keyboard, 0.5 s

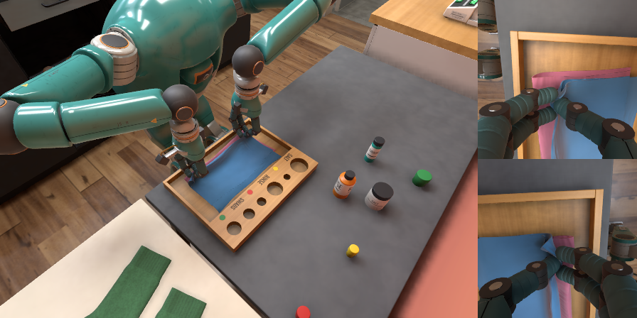R -113 610 435, 0 100 0, -73 0 69, 0, tips 0 -6 144, 12 6 145, -12 6 145. L 23 607 574, 0 100 0, 72 0 -69, 0, tips 0 5 143, 12 -7 145, -12 -8 145. Base. Camera 654, 0 79 62, 100 -1 0

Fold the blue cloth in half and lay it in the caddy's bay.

R> a3 r2 w3 z25 thumb 0 -25 6 index 0 21 5 middle 0 22 4 L> a3 r2 w2 k1 z25 thumb 0 24 5 index 0 -17 3 middle 0 -20 4
